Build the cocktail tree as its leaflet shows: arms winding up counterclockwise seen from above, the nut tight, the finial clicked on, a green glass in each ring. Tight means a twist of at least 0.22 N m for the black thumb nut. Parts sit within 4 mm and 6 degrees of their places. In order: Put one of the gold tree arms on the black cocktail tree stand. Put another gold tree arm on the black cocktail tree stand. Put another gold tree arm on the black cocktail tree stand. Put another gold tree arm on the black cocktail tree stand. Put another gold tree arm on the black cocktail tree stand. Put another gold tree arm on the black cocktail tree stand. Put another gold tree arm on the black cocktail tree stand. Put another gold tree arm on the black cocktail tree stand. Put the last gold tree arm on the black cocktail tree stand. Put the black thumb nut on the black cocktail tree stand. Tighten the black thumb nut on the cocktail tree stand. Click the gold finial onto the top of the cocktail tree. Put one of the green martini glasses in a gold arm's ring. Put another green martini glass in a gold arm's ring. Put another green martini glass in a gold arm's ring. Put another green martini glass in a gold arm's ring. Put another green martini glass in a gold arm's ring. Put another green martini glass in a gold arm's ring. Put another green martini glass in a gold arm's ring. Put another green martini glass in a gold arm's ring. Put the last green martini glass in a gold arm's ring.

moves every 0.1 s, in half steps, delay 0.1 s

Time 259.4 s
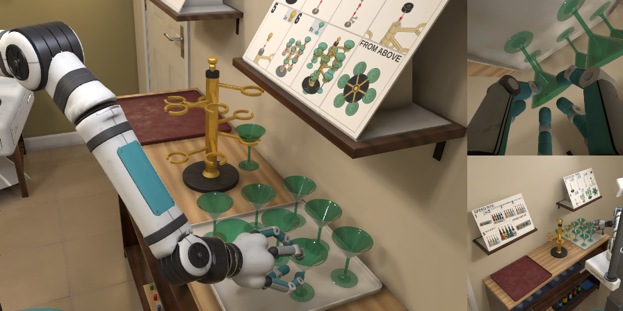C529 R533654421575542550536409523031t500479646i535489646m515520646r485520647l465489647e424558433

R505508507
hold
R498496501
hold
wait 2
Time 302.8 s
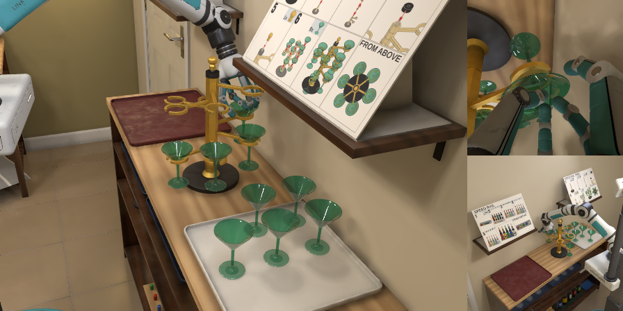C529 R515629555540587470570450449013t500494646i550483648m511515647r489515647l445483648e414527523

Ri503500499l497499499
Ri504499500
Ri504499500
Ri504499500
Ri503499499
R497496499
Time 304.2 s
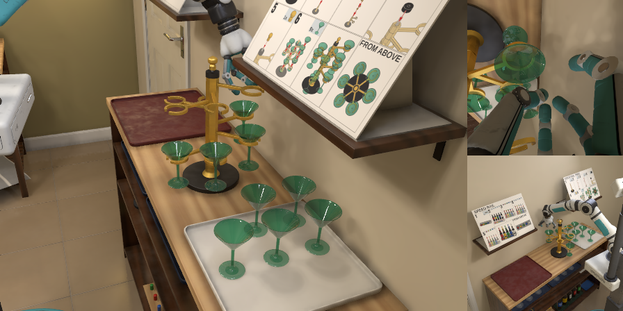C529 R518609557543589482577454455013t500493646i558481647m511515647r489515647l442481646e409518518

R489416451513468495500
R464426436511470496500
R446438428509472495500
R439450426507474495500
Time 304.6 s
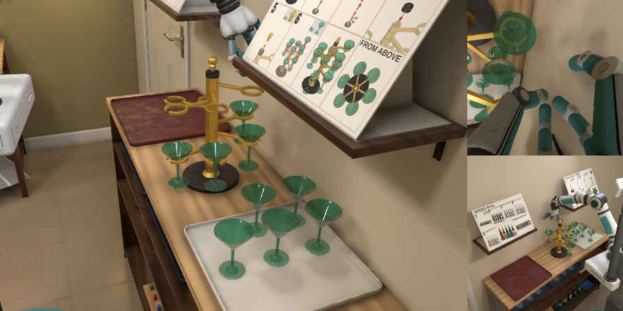C529 R516591549548588502584455470013t500494646i558481647m511515647r489515647l442481646e399505505

R438460423507476495500
R438468418505480496500
R441478413505482496500
R444490410505484496500
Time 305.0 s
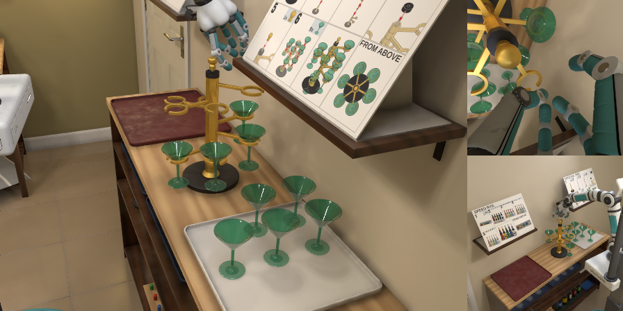C529 R503582532550585515586452483013t500494646i558481647m511515647r489515647l442481646e380494492

R451506405502486495500
R458518402502490495500
R467530403503494497500
R475540407501496497500
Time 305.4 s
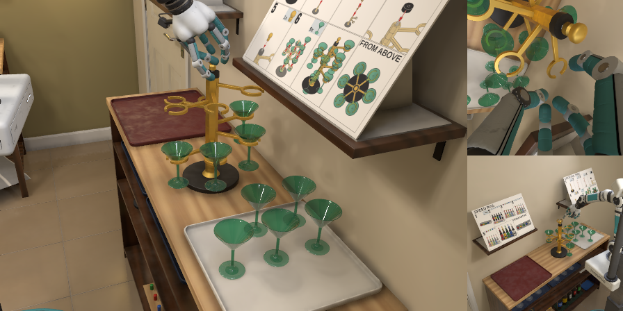C529 R492583513552582523586449490013t500494646i558481647m511515647r489515647l442481646e367490485

R484550408499496498500
R489556410499496496500
R494558413496496495500
R496560414494496494500
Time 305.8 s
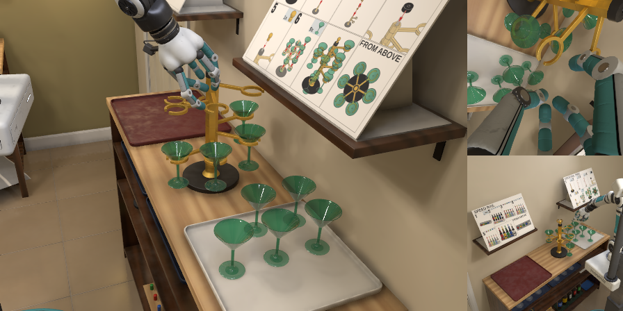C529 R488593493553581526585447492013t500494646i558481647m511515647r489515647l442481646e367490482

R502564416493496492500
R504566418492496490500
R507568421490494491500
R509570424490494491500
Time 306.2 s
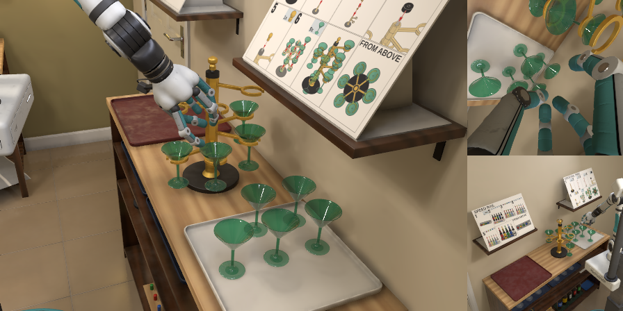C529 R488607474557579524582442497013t500494646i558481647m511515647r489515647l442481646e377493478

R511570426490494489500
R514568427488496490500
R513564431488496490500
R513562436490494489500
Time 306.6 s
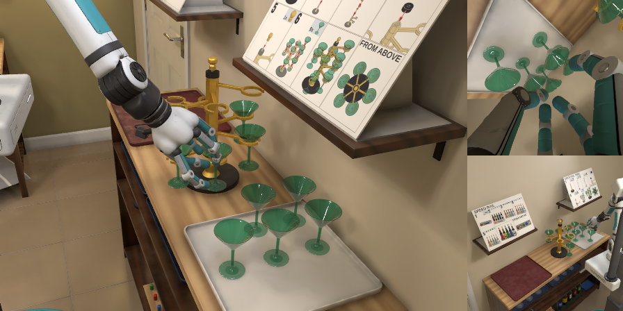C529 R491623458561576521577437505013t500494646i558481647m511515647r489515647l442481646e390498469

R514558440490496491500
R516556443491496493500
R518550449491496493500
R521544458491498493500
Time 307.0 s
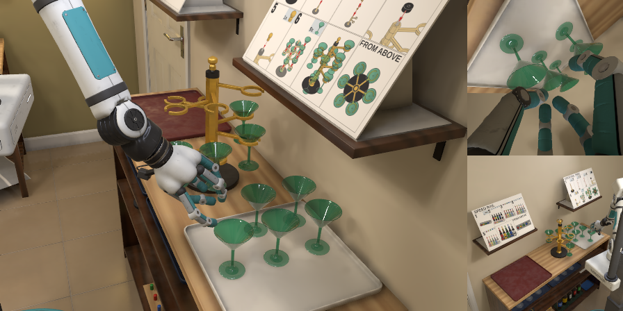C529 R495637444565574518573432513013t500494646i558481647m511515647r489515647l442481646e402507459

R525528480
R528512501
R517500506
R503498503
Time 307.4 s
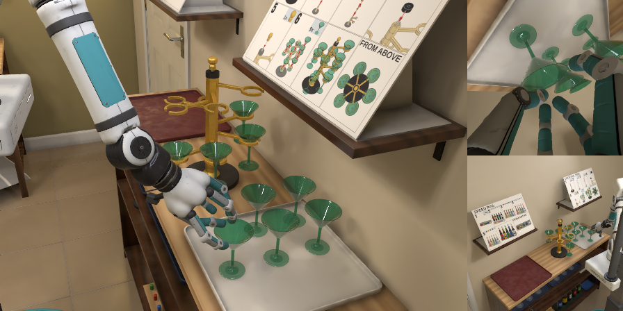C529 R501644439567572516570431516013t500494646i558481647m511515647r489515647l442481646e408514455

hold
hold
hold
hold
R497498503
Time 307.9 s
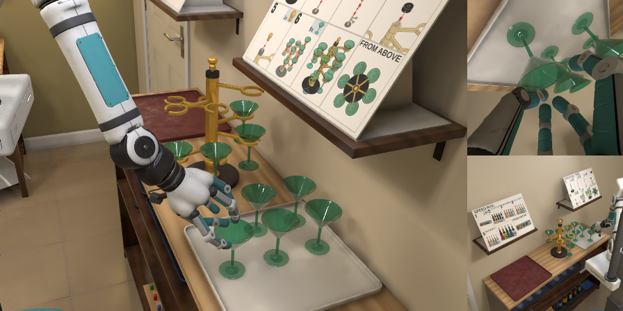C529 R501644439567572516570431516013t500494646i558481647m511515647r489515647l442481646e409514455

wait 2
R498498501
hold
R501500502
R508506505499500503500
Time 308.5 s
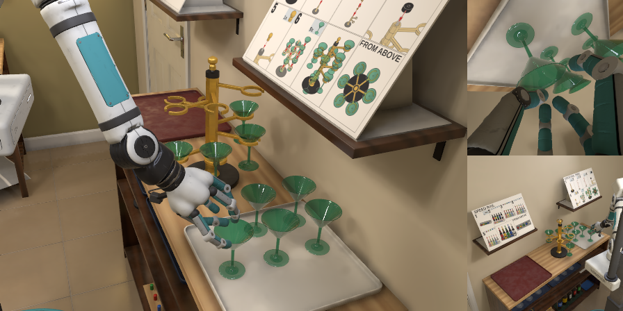C529 R501644440567572516570431516013t500494646i558481647m511515647r489515647l442481646e409514455

R519512510498498507500
R523518511497498510500
R522522509496500512500
R517520506496500512500
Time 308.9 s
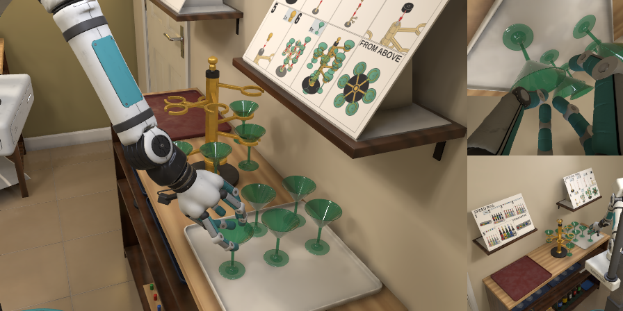C529 R506648441563576516574435518013t500494646i558481647m511515647r489515647l442481646e412516456

R513516506496500512500
R505508502
hold
hold
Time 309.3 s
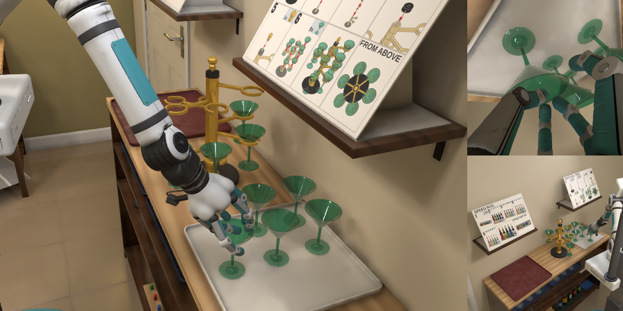C529 R508651442557581514578441519013t500494646i558481647m511515647r489515647l442481646e415519457

hold
Ri494502500l506502500
hold
Ri494502500
Ri495502500l505501501
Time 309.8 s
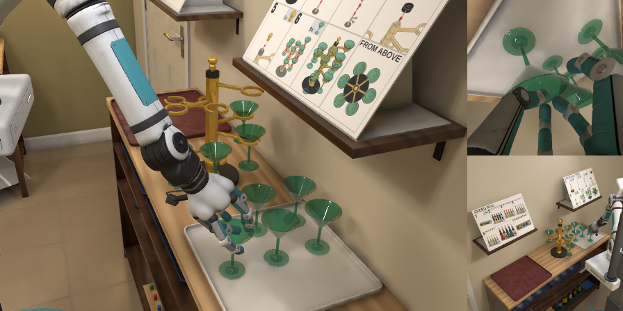C529 R508651442558581514578441519013t500494646i553482647m511515647r489515647l447483646e415519457

Ri495502500
Ri495502500l504501500
Ri495502500l505502500
Ri495502500l505502500
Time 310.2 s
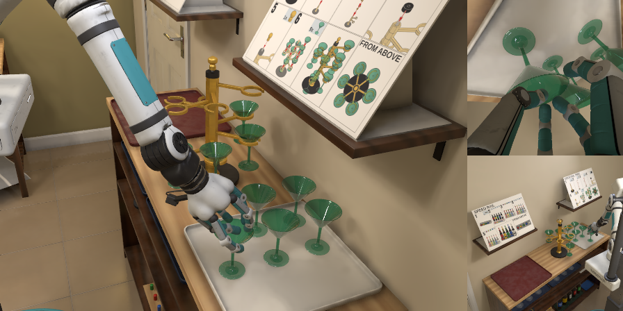C529 R508651442558581514578441519013t500494646i548484647m511515647r489515647l451484647e415519457

Ri495501500l504502500
Ri495501500l505501500
Ri495501500
Ri494502499l505501499
R497496499
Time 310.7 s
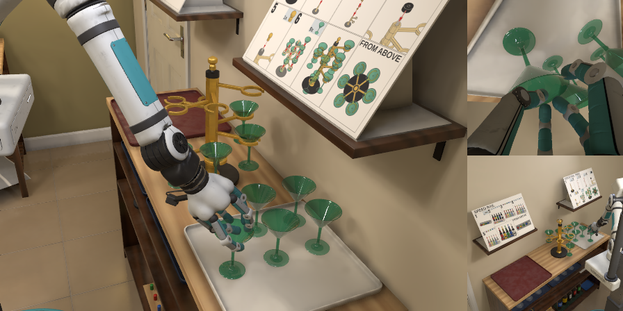C529 R508651442557581514578441519013t500494646i544486647m511515647r489515647l454485647e415519457

R493488498
R485480495i494501499
R471480489
R460486483
